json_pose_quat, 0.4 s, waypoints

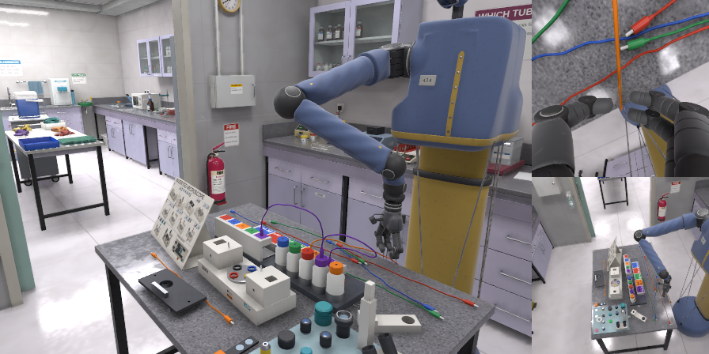R 445 -26 42, 0 0 -100, -66 -75 0, 21, tips 0 -22 158, 15 22 159, -15 22 160. Base. Camera 1671 472 690, -71 -65 -27, -67 74 -1
{"arm": {"position": [0.445, -0.026, 0.042], "rotation": [0.002, -0.935, 0.355, 0.001], "gripper": 0.021, "thumb": [0.000, -0.022, 0.158], "index": [0.015, 0.022, 0.159], "middle": [-0.015, 0.022, 0.160]}, "base": [0.000, 0.000, 0.000]}

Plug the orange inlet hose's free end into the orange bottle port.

{"arm": {"position": [0.446, -0.025, 0.018], "rotation": [0.002, -0.979, 0.205, 0.002], "gripper": 0.016, "thumb": [0.000, -0.018, 0.156], "index": [0.015, 0.018, 0.158], "middle": [-0.015, 0.017, 0.158]}}
